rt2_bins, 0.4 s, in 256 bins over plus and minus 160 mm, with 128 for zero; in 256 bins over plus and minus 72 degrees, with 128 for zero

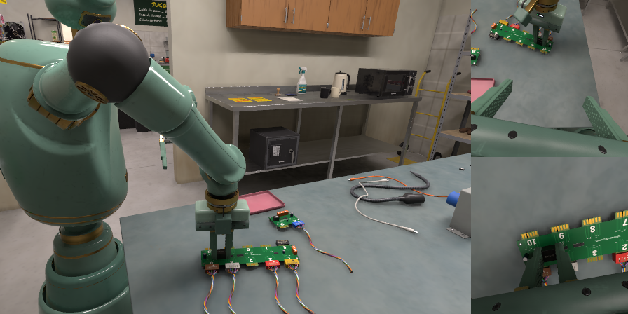R 365 -397 24, 0 0 -100, 99 -16 0, 19. L 326 -171 157, -3 -71 -71, -100 4 -1, 110. Camera 227 -917 447, 28 90 -34, 96 -29 3

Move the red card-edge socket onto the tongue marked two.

0 128 128 131 128 128 128 176 128 128 128 128 128 128 1
